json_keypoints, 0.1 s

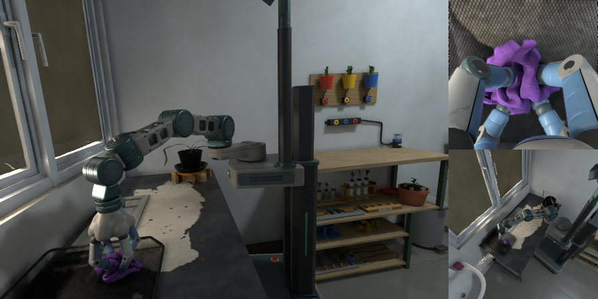R 479 532 27, -1 0 -100, -83 56 1, 14, tips 0 -14 153, 18 0 154, 0 20 155, -16 0 154. Base. Camera 161 1067 424, 3 -98 -18, -100 -2 -5
{"arm": {"points": [480.1, 531.3, 146.6, 492.9, 521.9, 26.4, 464.5, 541.1, 26.8], "thumb": [0.0, -13.7, 152.7], "index": [18.0, 0.0, 154.4], "middle": [0.0, 19.5, 154.9], "ring": [-16.5, 0.0, 153.9]}, "base": [0.0, 0.0, 0.000]}

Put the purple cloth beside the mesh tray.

{"arm": {"points": [480.1, 530.9, 146.5, 487.2, 525.6, 26.4, 470.4, 537.0, 26.7], "thumb": [0.0, -9.7, 149.7], "index": [1.5, 0.0, 143.9], "middle": [0.0, 1.5, 144.4], "ring": [-1.0, 0.0, 144.4]}}
